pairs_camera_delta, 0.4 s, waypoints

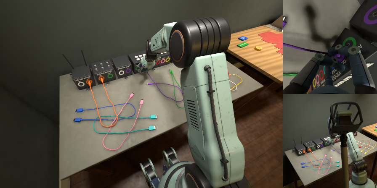R 26 -174 825, -16 27 95, -37 -91 20, 14, tips 0 28 102, 8 -1 129, -8 -1 129. Base. Camera 589, 0 -61 -79

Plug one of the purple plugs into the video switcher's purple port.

position x=+0 y=+1 z=-1 rotation rx=-0.3 ry=+0.1 rz=-0.2 grip=-7 thumb thumb_x=+0 thumb_y=-12 thumb_z=+11 index index_x=-3 index_y=+4 index_z=-3 middle middle_x=+3 middle_y=+4 middle_z=-3 | base forward=+0 left=+0 turn_left=+0.0
